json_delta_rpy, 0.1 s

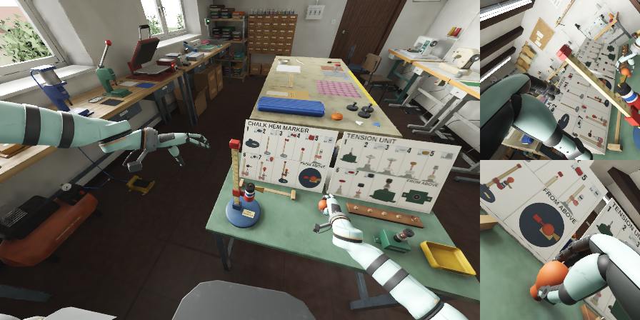R 511 -293 41, 51 -3 -86, 85 -12 51, 36, tips 15 15 105, 18 64 106, 3 64 105. L 450 212 327, 24 -38 -89, -47 76 -45, 81, tips 13 10 103, 18 -89 104, 3 -89 105. Base. Camera 99 12 667, 71 11 -69, 14 -99 -1

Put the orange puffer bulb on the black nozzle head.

{"right": {"grip": 0.26}}
